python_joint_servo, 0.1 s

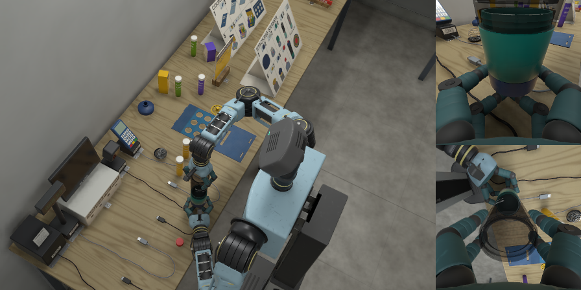R joints 68 29 -77 121 75 -101 97, 345 -46 233, 0 0 -100, 99 -14 0, 52, tips 20 -34 130, 19 35 131, -19 38 131, -19 -38 131. L joints -5 31 -57 96 22 8 81, 344 -37 41, 56 -79 -26, -82 -57 0, 58, tips 19 44 131, 19 -31 131, -19 -5 128, -19 5 128. Torso joints 861. Base. Camera -7 694 1737, 20 -51 -84, -88 -47 7
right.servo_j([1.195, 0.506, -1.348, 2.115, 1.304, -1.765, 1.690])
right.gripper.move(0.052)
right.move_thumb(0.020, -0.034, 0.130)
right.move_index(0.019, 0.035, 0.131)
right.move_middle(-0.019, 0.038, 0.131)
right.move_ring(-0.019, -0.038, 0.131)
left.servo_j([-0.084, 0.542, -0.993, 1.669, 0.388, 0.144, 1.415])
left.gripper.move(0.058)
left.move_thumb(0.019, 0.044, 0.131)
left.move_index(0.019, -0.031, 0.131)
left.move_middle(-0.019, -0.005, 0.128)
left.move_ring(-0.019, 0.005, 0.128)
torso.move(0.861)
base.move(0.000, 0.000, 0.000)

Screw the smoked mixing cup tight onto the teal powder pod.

right.servo_j([1.193, 0.506, -1.344, 2.114, 1.305, -1.768, 1.724])
right.gripper.move(0.037)
right.move_thumb(0.019, -0.001, 0.119)
right.move_index(0.019, -0.016, 0.107)
right.move_middle(-0.019, -0.014, 0.108)
right.move_ring(-0.019, 0.014, 0.108)
left.servo_j([-0.079, 0.544, -0.998, 1.667, 0.390, 0.145, 1.419])
left.gripper.move(0.043)
left.move_thumb(0.019, 0.006, 0.122)
left.move_index(0.019, 0.019, 0.103)
left.move_middle(-0.019, 0.032, 0.097)
left.move_ring(-0.019, -0.032, 0.097)
